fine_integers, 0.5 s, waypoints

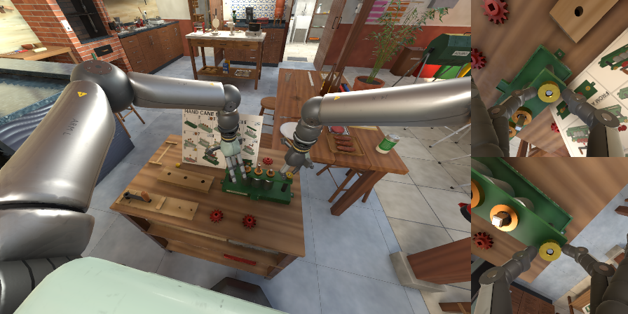R 578 -114 154, 1 1 -100, 67 -75 0, 35, tips 0 -27 145, 23 102 130, 0 26 146, -23 102 129. L 579 141 155, 0 -1 -100, 81 59 0, 35, tips 0 27 145, 23 -102 130, 0 -26 147, -23 -100 131. Base. Camera 135 18 675, 68 15 -72, 22 -98 0
57767,-11410,15440,-29285,-11149,-152,3491,0,-2700,14464,2303,10166,12964,0,2562,14620,-2303,10216,12938,57897,14065,15536,14200,27965,-88,3511,0,2716,14484,2303,-10164,13012,0,-2564,14679,-2303,-10025,13133,0,0,0

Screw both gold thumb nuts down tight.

57803,-11407,15444,-28252,-13532,-127,1307,0,-2087,14363,2303,10203,12923,0,1683,14433,-2303,10171,12991,57876,14133,15456,11837,29047,-89,1220,0,1676,14282,2303,-10244,12947,0,-939,14298,-2303,-10184,12984,3,30,-4
